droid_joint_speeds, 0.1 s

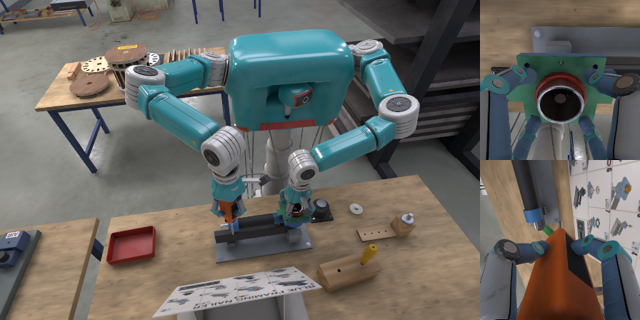R joints 101 56 -91 85 109 -84 96, 517 -238 385, 0 -2 -100, 65 -76 1, 35, tips 0 -24 122, 24 0 122, 0 25 122, -24 0 122. L joints 90 15 -91 80 -88 72 41, 423 -24 201, 0 1 -100, 76 -65 -1, 69, tips 0 41 123, 41 0 123, 0 -41 123, -41 0 123. Torso joints 583. Base. Camera 895 -209 962, -68 1 -73, 7 100 -5

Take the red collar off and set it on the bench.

[0.00, -0.01, 0.00, -0.01, 0.00, 0.00, 0.00, 0.84, 0.000, 0.000, 0.000, 0.000, 0.000, 0.000, 0.000, 0.000, 0.000, 0.000, 0.000, 0.000, -0.01, -0.01, -0.01, -0.01, -0.01, -0.01, 0.00, 0.45, 0.000, 0.000, 0.000, 0.000, 0.000, 0.000, 0.000, 0.000, 0.000, 0.000, 0.000, 0.000, 0.000, 0.000, 0.000, 0.00]
